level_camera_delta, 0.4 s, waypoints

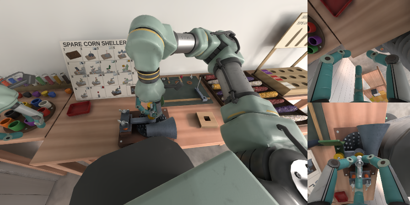R -7 313 243, 4 100 -2, -44 0 -90, 15, tips 0 -14 146, 14 8 146, -14 8 146. L -386 282 164, -1 100 1, 99 1 11, 45, tips 0 30 146, 27 -15 147, -26 -16 146. Base. Head -22 47. Camera 430, 0 73 68, 100 0 0

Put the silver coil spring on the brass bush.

R500502500500500500486t500502499i497498499m503498499 L500500500500500500501t500500500i500500500m500500500 B500500500
